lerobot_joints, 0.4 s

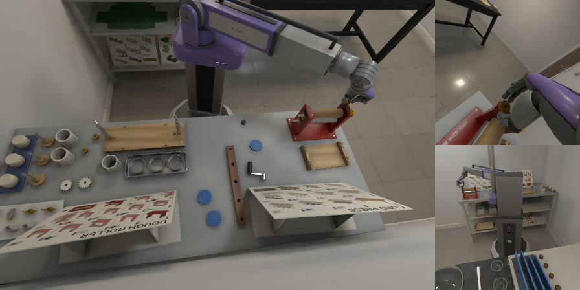R joints -65 94 180 31 -73 -58, 261 690 1039, 0 0 -100, -49 87 0, 29, tips 15 26 122, 24 69 123, 6 70 123, -8 31 78, -18 32 70. Torso joints 696. Base. Camera 903 176 1705, -44 -1 -90, -16 98 7
{"j1.pos": -65.1, "j2.pos": 93.9, "j3.pos": 180.3, "j4.pos": 30.5, "j5.pos": -72.5, "j6.pos": -57.8, "grip.pos": 31, "thumb_x.pos": 14.6, "thumb_y.pos": 25.6, "thumb_z.pos": 122.3, "index_x.pos": 23.6, "index_y.pos": 68.9, "index_z.pos": 122.5, "middle_x.pos": 6.5, "middle_y.pos": 69.5, "middle_z.pos": 122.8, "ring_x.pos": -8.4, "ring_y.pos": 31.4, "ring_z.pos": 78.0, "little_x.pos": -17.7, "little_y.pos": 32.0, "little_z.pos": 69.6, "t1.pos": 696.2, "forward.pos": 0.0, "left.pos": 0.0, "turn_left.pos": 0.0}

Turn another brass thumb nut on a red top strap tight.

{"j1.pos": -64.5, "j2.pos": 93.8, "j3.pos": 195.4, "j4.pos": 33.3, "j5.pos": -77.4, "j6.pos": -65.8, "grip.pos": 21, "thumb_x.pos": 14.7, "thumb_y.pos": 29.9, "thumb_z.pos": 121.9, "index_x.pos": 23.6, "index_y.pos": 64.2, "index_z.pos": 122.8, "middle_x.pos": 6.5, "middle_y.pos": 64.3, "middle_z.pos": 122.8, "ring_x.pos": -8.4, "ring_y.pos": 31.2, "ring_z.pos": 77.3, "little_x.pos": -17.6, "little_y.pos": 32.2, "little_z.pos": 70.4, "t1.pos": 696.2, "forward.pos": -0.2, "left.pos": -0.1, "turn_left.pos": 0.0}
